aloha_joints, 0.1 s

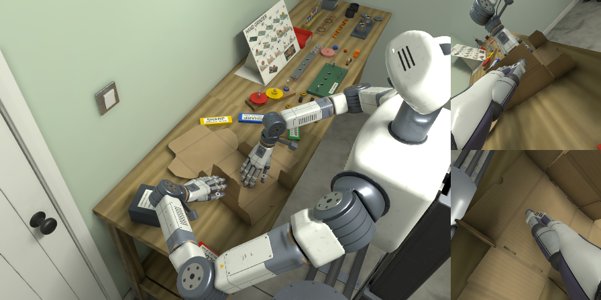R joints 43 41 -72 96 61 -67 -32, 447 -168 31, -3 -38 -92, 13 92 -38, 30, tips 55 104 74, 27 144 96, 4 153 102, -17 145 98, -40 123 85. L joints 43 40 -59 78 105 -67 -81, 501 145 91, -3 -18 -98, 14 97 -19, 28, tips 55 -104 74, 26 -141 101, 4 -154 101, -18 -145 97, -39 -119 90. Torso joints 873. Base. Camera 20 687 1136, 41 -55 -73, -79 -61 2
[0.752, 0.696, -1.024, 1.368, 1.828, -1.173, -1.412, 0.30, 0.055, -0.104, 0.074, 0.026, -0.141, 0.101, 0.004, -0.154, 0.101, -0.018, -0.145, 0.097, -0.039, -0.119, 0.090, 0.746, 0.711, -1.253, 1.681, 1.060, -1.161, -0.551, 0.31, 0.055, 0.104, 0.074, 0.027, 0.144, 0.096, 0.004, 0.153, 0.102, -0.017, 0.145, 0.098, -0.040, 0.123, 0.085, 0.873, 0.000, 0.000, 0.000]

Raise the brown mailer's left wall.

[0.781, 0.621, -1.112, 1.368, 1.724, -1.105, -1.310, 0.28, 0.055, -0.104, 0.074, 0.026, -0.144, 0.097, 0.004, -0.154, 0.101, -0.018, -0.145, 0.097, -0.040, -0.123, 0.085, 0.764, 0.654, -1.297, 1.619, 1.004, -1.242, -0.503, 0.16, 0.055, 0.104, 0.074, 0.027, 0.144, 0.096, -0.002, 0.135, 0.119, -0.018, 0.145, 0.097, -0.040, 0.122, 0.085, 0.872, 0.000, 0.000, 0.000]
